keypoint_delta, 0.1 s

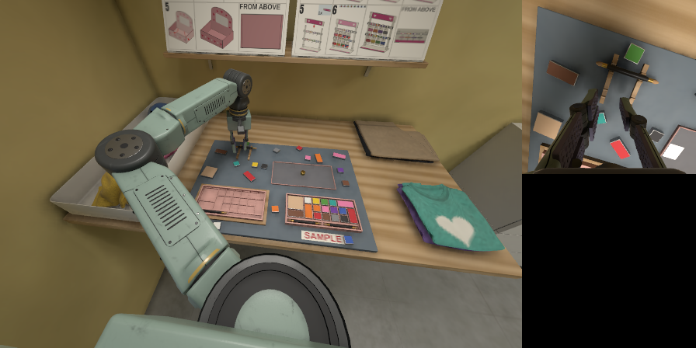R -89 471 553, -7 100 -2, 98 7 18, 30. Base. Camera 1344, 0 76 65, 100 0 0

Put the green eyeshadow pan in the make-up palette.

R510502549508502518509498494 B500500500
